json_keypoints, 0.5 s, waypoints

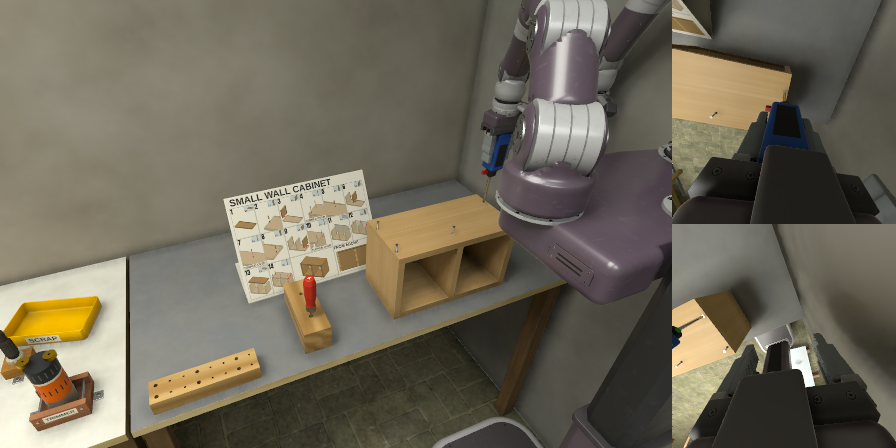R 378 -275 1179, 0 0 -100, -20 -98 0, 80. L 450 -78 1159, 1 0 -100, 2 -100 0, 46. Base. Camera -353 691 1659, 77 -29 -57, -37 -93 -2
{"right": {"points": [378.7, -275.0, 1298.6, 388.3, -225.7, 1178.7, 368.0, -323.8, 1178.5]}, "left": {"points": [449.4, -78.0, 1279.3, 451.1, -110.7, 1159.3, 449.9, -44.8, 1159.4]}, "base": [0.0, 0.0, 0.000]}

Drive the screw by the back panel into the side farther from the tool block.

{"right": {"points": [380.1, -275.3, 1298.1, 389.4, -226.0, 1178.1, 369.1, -324.1, 1178.0]}, "left": {"points": [448.8, -76.8, 1265.3, 449.5, -104.9, 1145.3, 449.6, -48.4, 1145.4]}, "base": [0.0, 0.2, 0.000]}
